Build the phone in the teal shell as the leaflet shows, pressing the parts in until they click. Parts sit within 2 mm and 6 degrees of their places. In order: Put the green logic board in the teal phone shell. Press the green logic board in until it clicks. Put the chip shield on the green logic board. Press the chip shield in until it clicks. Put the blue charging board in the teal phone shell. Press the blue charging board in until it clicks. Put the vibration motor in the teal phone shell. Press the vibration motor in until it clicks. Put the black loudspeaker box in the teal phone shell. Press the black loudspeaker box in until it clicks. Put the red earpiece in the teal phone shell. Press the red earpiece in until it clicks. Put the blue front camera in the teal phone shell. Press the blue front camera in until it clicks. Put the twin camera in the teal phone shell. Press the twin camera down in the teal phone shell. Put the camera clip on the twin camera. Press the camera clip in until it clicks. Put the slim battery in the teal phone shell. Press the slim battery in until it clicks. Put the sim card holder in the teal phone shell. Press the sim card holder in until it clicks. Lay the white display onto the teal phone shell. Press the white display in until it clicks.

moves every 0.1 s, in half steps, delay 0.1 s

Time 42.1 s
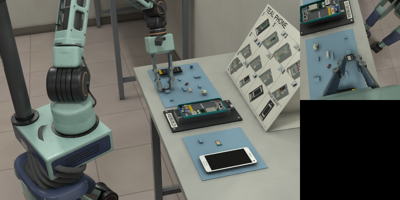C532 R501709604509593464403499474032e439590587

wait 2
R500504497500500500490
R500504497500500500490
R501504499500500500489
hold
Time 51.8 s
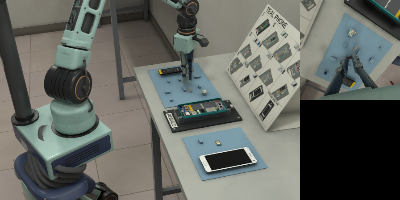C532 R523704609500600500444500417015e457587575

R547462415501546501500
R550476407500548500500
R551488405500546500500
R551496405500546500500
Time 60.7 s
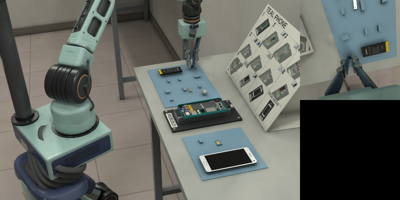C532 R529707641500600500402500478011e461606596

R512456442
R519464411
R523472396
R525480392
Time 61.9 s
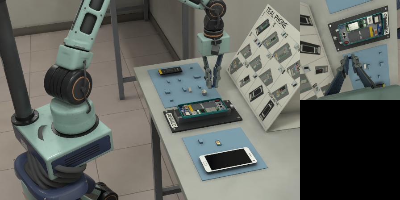C532 R543696576500600501402500479011e465586568

R522508397
R520510407
R515512434
R508512462
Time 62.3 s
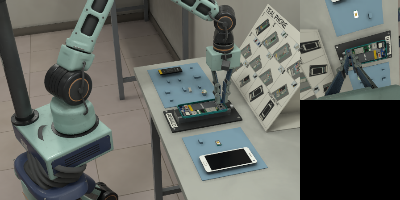C532 R547698557500600501402500479011e470586562

R503506483
hold
hold
hold
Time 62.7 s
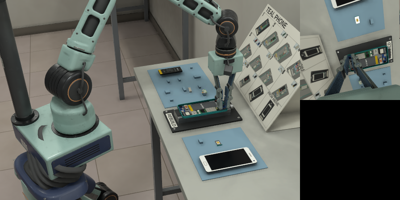C532 R547699554500600501402500479011e471586562

hold
R501504501500502500500
R501506501
R501506501
R499504501
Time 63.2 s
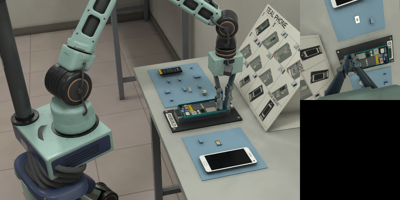C532 R547700555500600501402500480011e471587562

R500504500
R500502500
hold
R500500500500500500506
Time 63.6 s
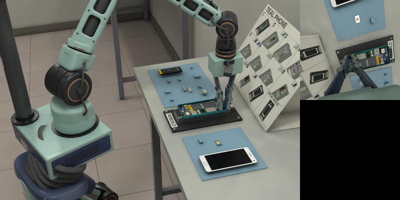C532 R547700555500600501402500480011e471587562

hold
hold
hold
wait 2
R497496503
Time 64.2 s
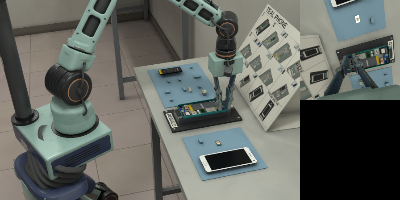C532 R547700555500600501402500480017e471587562

R496494507500500500483
R495498510
R497504511497500500500
R497504508
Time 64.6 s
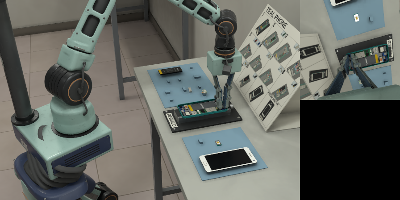C532 R547700556500600501402500480002e470587562

R497504503
R500506500
R500510500
R500512500
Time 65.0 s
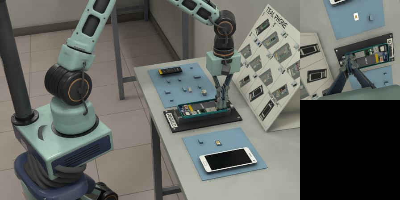C532 R546701557500600500402500480000e470587564

R500512500
R501516499
R501520499
R501522499
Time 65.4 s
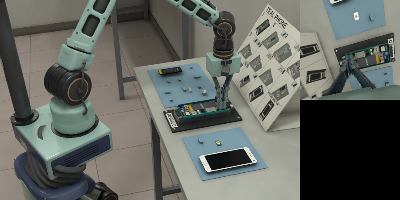C532 R546702557500600500402500480000e471587564

hold
hold
R501508499
R501494501501496501500
R497474511501486501500
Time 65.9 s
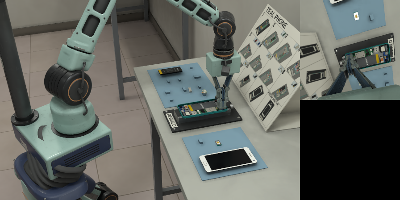C532 R546702557500600499402500479000e471587564

R491456525500472500530
R484462545500452500500
R483480555500436500500
R481494559500430500500
